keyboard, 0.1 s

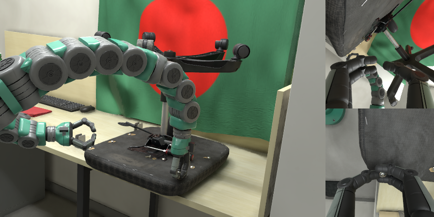R 90 517 1103, 1 100 0, 42 0 91, 0, tips 0 -5 129, 12 -1 130, -12 1 130. L -223 439 1271, 98 -1 22, -16 -70 70, 11, tips 0 15 130, 12 -13 131, -12 -14 131. Camera 591, 2 25 97, 100 -7 0

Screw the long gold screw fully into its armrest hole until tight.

R> a1 e8 L> x1
